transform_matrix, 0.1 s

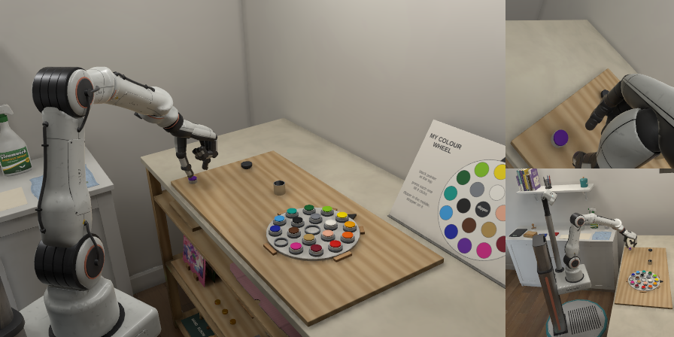R 656 170 76, 0 -2 -100, 99 -14 1, 23, tips 21 35 177, 22 98 178, 9 61 105, -14 57 94, -31 56 84. Base. Camera -442 -905 805, 71 55 -44, 58 -81 -7
matrix: 0.135 0.991 0.005 0.656 0.991 -0.135 -0.015 0.170 -0.015 0.007 -1.000 0.076; gripper: 0.023; thumb: 0.021 0.035 0.177; index: 0.022 0.098 0.178; middle: 0.009 0.061 0.105; ring: -0.014 0.057 0.094; little: -0.031 0.056 0.084
base: 0.000 0.000 0.000

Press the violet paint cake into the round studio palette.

matrix: 0.101 0.995 -0.001 0.659 0.995 -0.101 0.001 0.198 0.001 -0.001 -1.000 0.070; gripper: 0.022; thumb: 0.021 0.036 0.176; index: 0.021 0.097 0.178; little: -0.030 0.056 0.084
